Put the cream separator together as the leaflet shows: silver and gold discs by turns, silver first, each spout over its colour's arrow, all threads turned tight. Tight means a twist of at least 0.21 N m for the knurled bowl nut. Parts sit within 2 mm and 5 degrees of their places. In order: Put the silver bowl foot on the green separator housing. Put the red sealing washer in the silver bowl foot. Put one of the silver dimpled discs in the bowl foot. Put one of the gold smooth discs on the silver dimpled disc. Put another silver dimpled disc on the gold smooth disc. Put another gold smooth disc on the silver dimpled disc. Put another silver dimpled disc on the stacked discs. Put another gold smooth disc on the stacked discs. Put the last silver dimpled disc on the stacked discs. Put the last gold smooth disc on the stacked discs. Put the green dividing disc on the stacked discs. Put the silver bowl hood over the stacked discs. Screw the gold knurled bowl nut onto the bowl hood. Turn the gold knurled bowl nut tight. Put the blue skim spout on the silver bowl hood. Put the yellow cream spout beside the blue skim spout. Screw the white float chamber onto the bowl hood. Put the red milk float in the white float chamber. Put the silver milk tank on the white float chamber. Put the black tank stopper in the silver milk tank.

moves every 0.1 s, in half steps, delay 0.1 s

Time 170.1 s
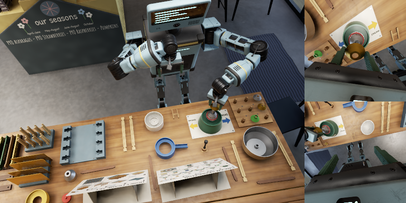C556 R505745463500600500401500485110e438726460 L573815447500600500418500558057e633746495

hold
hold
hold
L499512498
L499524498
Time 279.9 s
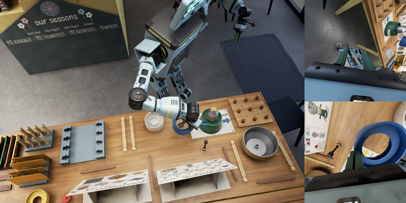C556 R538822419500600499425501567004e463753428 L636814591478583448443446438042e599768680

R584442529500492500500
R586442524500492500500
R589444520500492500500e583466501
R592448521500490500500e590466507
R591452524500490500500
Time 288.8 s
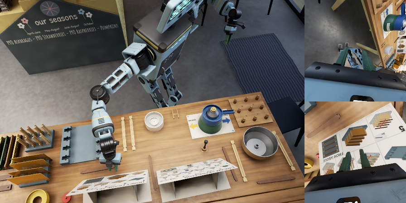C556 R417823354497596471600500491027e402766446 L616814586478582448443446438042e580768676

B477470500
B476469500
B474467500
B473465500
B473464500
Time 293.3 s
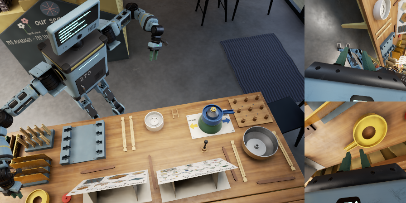C556 R278842323497596471600500491027e266765411 L476814557478583448444446438042e439768645

R497566499
R498548501
R500530500
R500514500
hold
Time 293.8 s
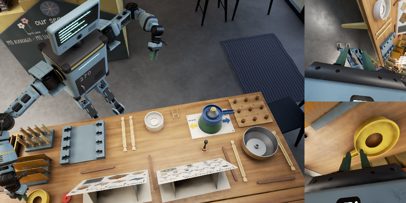C556 R278853323497596471600500491027e272765407 L476814557478583448444446438042e439768645

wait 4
R503500501
hold
hold
hold
R499514498
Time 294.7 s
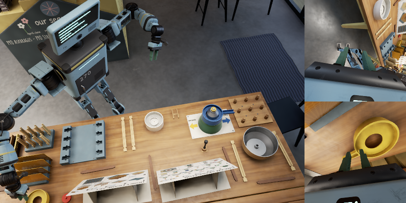C556 R278853323497596471600500491027e271765407 L477814557478583448444446438042e439768645

R501530497
R501536497500498500500
R500530500
R500518500
hold
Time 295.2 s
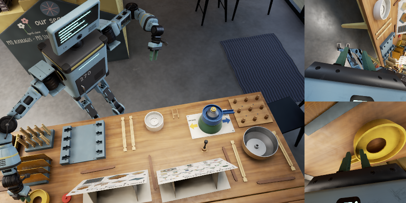C556 R278861323498596471600500491027e277766404 L477814557478583448444446438042e439768645

R500500500
R498500501500500500473
hold
R500500500
hold
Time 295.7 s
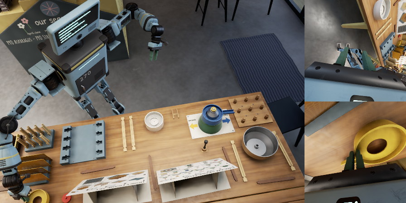C556 R278861323498596471600500491004e277766404 L476814557478583448444446438042e439768645

hold
hold
R502482499
R503462501
R512438508
R524422516501502497500
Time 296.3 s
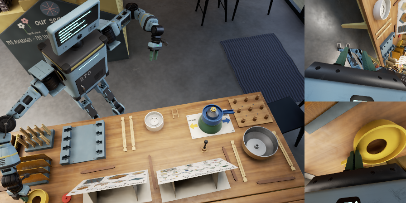C556 R278857323497596471600500492003e274765405 L477814557478583448444446438042e439768645

R549430529e450494537
R575450542500504500500
R589464551500504500500
R593472554500504500500
R591474554500504500500
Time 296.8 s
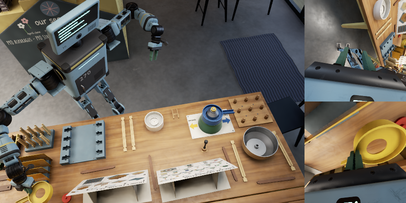C556 R296840334497595470599500489003e262764415 L477814557478583448444446438042e439767645

R591474554502504499500
R594474555501504497500
R594474555
R591474554502504499500
R591474554502504499500
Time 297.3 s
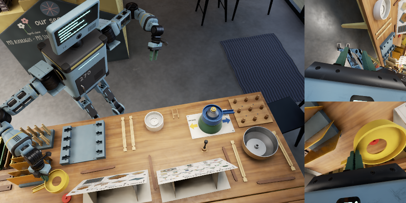C556 R318833347496595470599500485003e263763413 L477814557478583448444446438042e439767645

R593472554502504499500
R591472554
R593472554500504500500
R591474554500504500500
R591474554502504499500
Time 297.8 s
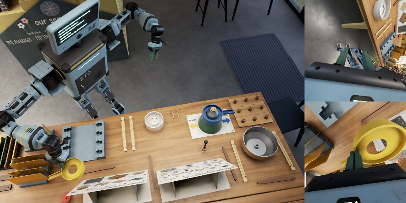C556 R342826363494595471598500481003e274761405 L476814557478583448444446438042e439767645

R591472554502504499500e567484463
R591472554e578480464
R590472553500504500500e580480468
R593472554e586480472
R590474553500504500500e590478476
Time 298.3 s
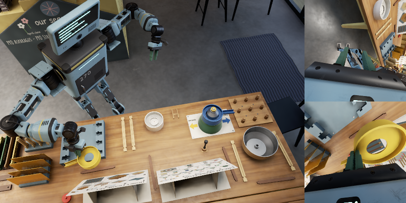C556 R367818378493596471598500478003e294757396 L477814557479583448444446438042e439768645

R591472554499504498500
R591472554500504500500e600474489
R591472554502504499500e603472497
R593472554501504497500e602474504
R590474553499504498500
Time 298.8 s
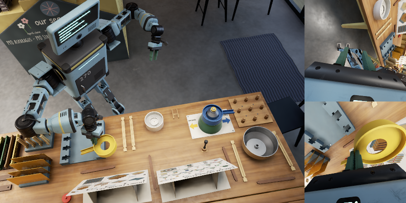C556 R394810395492596472596500474003e326749393 L477814557478583448444446438042e439768645

R590472553
R591472554500502500500
R591472554500504500500
R590472553500504500500e597482539
R591474554499504498500e593482545
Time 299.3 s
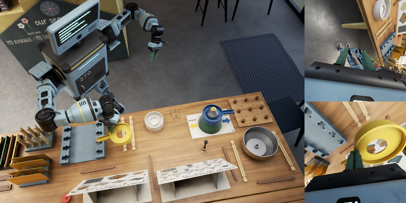C556 R416803408491595472596500471003e348746398 L477814557478583448444446438042e439768645

R591472554499504498500e592488552
R590474553499504498500e588490558
R587484550
R578498545499502498500
R552514530499502498500
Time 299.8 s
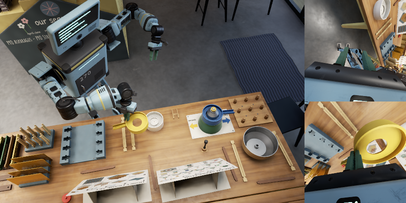C556 R442797425490596472594501467003e377743416 L477814557478583448444446438042e439768645

R523524514
R505518502
hold
hold
R500500500
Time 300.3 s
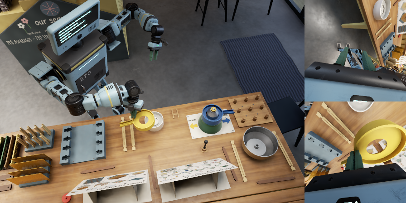C556 R447800428490596472594500466003e379745419 L476814557478583448444446438042e439768645

hold
B502502500
B504505500
B506509500
B509512500
B512515500
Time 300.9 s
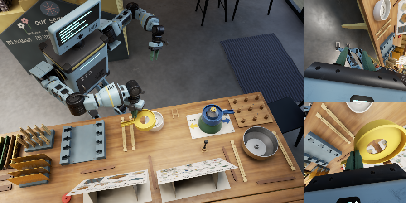C556 R450800428490596472594500466003e384745420 L480814557478583448444446438042e443768646

B514519500
B516522500
B518525499
B520527499
B522529500
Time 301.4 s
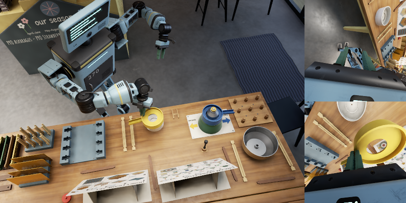C556 R464800432490596472594500466003e398745423 L494814561478583448444446438042e459768650

B524531500
B525534500
B526536500
B528537500
B529537499
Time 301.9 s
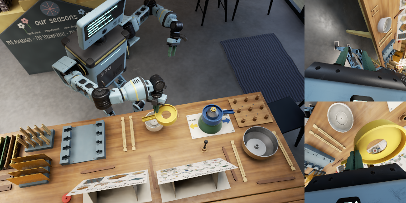C556 R484800436490596472594500466003e416745427 L513814565478583448444446438042e476768654

B529538499
B529539500
B529539500
B528538500
B528538499
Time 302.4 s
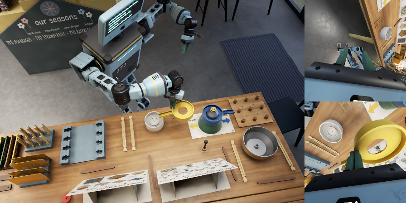C556 R512800443490596472594500466003e447745434 L542814571478583448443446438042e507768661

B528537499
B527536500
B526534500
B524532500
B522530500
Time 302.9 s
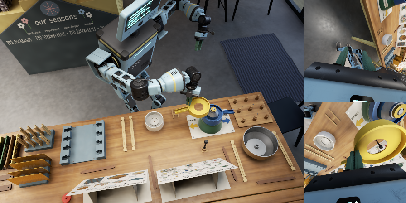C556 R534800447490596472594500466003e466745439 L564814576478583448443446438042e527768665

B521528500
B519525499
B517522499
B514519500
B512516500
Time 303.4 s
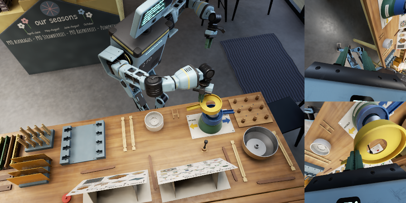C556 R552800451490596472594500466003e484745443 L582814580478582448443446438042e545768669

B510513500
B507510500
B504506500
B502503500
hold
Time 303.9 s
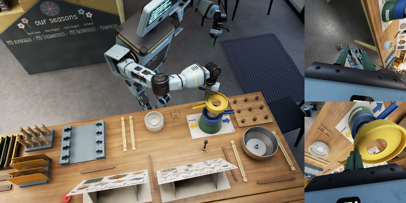C556 R560800453490596472594500466003e491745444 L590814582478582448443446438042e553768671

hold
hold
hold
R498512496
R497528493
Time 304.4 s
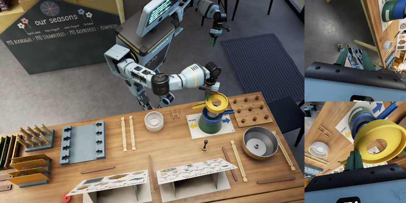C556 R559801453490596472594500466003e491746444 L589814582478583448443446438042e553768671

R496546491
R498554490
R499548494
R499534498
R501516502
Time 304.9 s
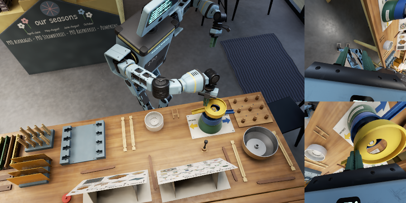C556 R559813451490596472594500466003e491752443 L589814582478583448443446438042e553768671

hold
hold
R498500501
hold
R500502500
R498510501501500502500
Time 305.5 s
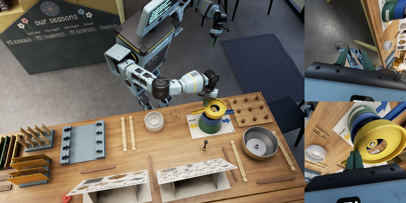C556 R559814451490596472594500466003e491752443 L589814582478583448443446438042e553768671

R495522504
R492530508501500502500
R492534508499500503500
R495528504
R499520503501500502500
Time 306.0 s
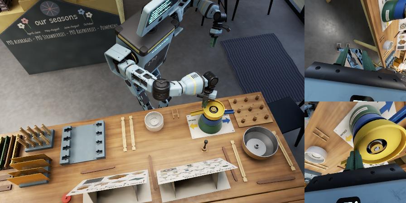C556 R557821452488595472594502466003e492756443 L589814582478583448443446438042e553768671

R500514500
R500512500
R500506500
hold
hold
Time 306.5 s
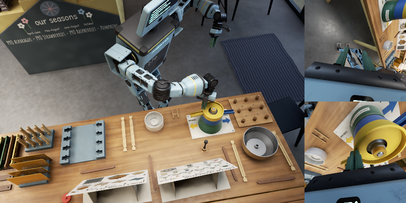C556 R557824452487595473594503466003e492758443 L589814582478583448443446438042e553768671

R498504501500500500517
hold
hold
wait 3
R499500498500500500480
hold
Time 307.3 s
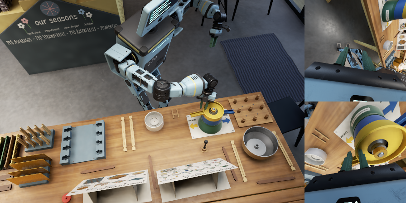C556 R557824453488595473594503466020e492758443 L589814582478583448443446438042e553768671

hold
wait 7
R500498500
hold
R502496499
R502498499
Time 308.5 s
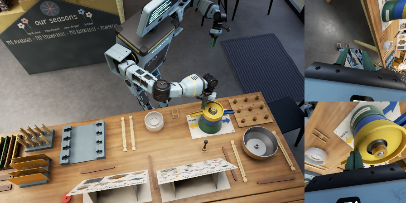C556 R557824452487595473594503466003e492758443 L589814582478583448443446438042e553768671

R503502501
hold
R500502500
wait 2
R500498500500502500500
R500498500500504500500
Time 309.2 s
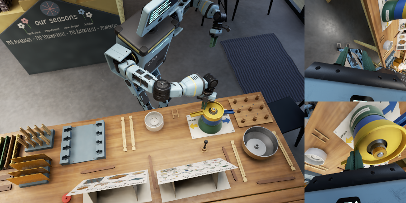C556 R557824452488595473594503466003e492758443 L589814582478583448443446438042e553768671

hold
hold
R500502500
R500504500
hold
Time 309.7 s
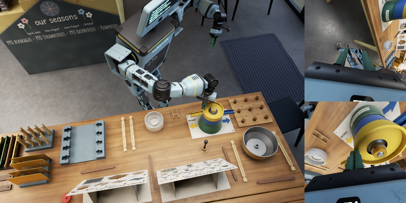C556 R557824452487595473593503464003e493758444 L589814582478583448443446438042e553768671

hold
R500502500500500500517
hold
hold
hold
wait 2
